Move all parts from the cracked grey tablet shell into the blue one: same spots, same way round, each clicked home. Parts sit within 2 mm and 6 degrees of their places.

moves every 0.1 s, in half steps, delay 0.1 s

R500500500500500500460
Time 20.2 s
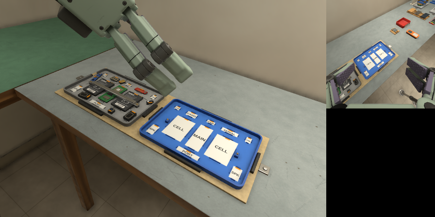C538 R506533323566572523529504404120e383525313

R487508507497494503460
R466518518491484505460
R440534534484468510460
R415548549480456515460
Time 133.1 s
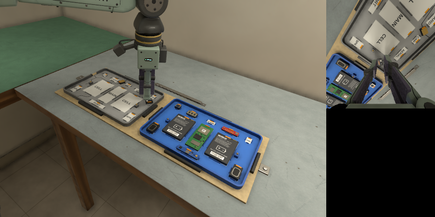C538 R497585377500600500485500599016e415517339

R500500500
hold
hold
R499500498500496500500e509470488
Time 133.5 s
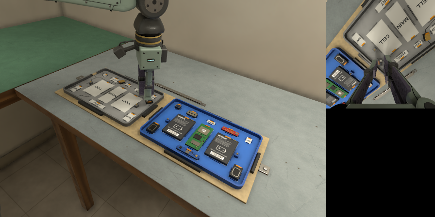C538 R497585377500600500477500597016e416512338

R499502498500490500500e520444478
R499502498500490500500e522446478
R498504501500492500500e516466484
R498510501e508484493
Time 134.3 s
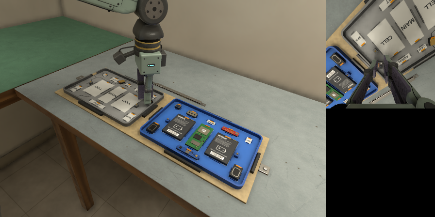C538 R497589377500600500470500595016e421502334

hold
R500500500
hold
R500500500499500498484
hold
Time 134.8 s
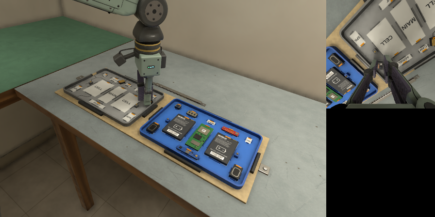C538 R497590377500600500470500596016e421502334

R500500500500500500500
hold
hold
hold
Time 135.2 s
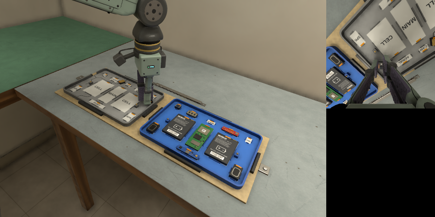C538 R497590377500600500470500596011e421502334

hold
hold
R500482500
R502466499500502500500e494498496
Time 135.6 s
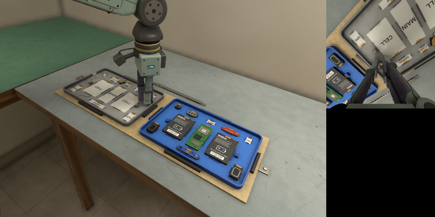C538 R497590377500600500470500595010e421502334

R506468498500510500500e489516504
R511484494500526500500e487538517
R523490492500554500500e485570535
R531486487500578500500e494584544
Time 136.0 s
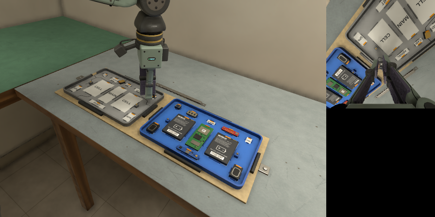C538 R498584376500600500484500599010e419505335

R536488487501588502500e511560537
R539490484501592502500
R541492484500592500500
R539494484500590500500
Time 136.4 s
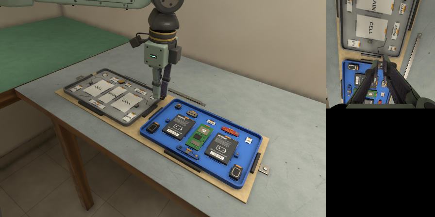C538 R506581373500600500548500588010e420518343

R537496485500592500500
R538496487500592500500
R538496487500592500500
R539498484499594498500
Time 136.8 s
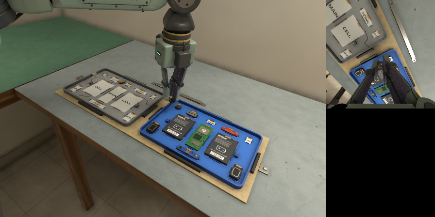C538 R514580370500600500592500539010e426522347

R537500485499592498500
R537500485500592500500
R539502484500590500500
R537502485502590499500
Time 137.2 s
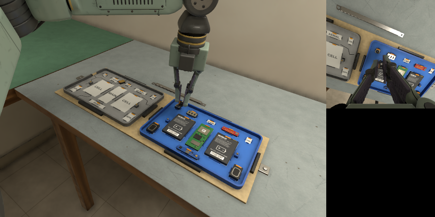C538 R523580367500600500596500471010e433526350

R537502485502592499500
R537504485500592500500
R538506487500592500500
R538508487500590500500
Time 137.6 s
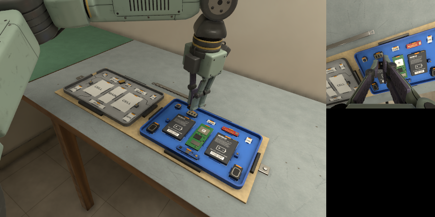C538 R531581363500600500556500417010e441530353

R539508484500592500500
R537510485500590500500
R537512485500592500500
R537514485500590500500
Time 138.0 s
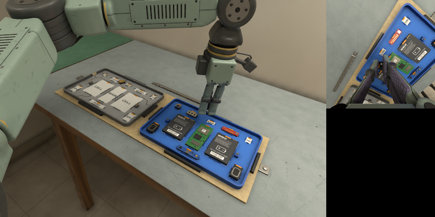C538 R539583360500600500492500400010e449534355

R530514489500572500500
R522514490500554500500
R511508494500528500500
hold
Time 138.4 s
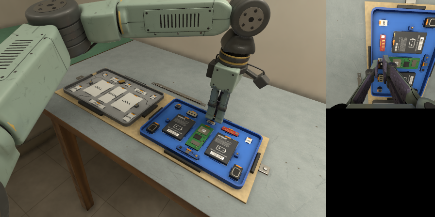C538 R545586358499600500447500415010e455537355

hold
R499500503
hold
R501506502
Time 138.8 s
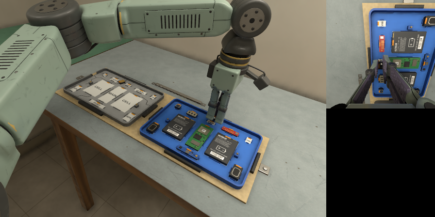C538 R545586358499600500445500416010e456537356

R500512500
R500516500
R500518500
R500520500
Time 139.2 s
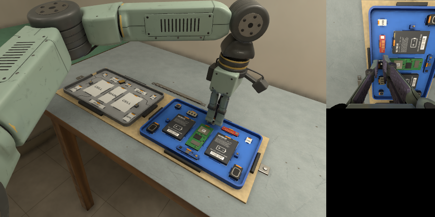C538 R545588358499600500446500416010e456538356

R500520500
R500520500
R500524500
hold
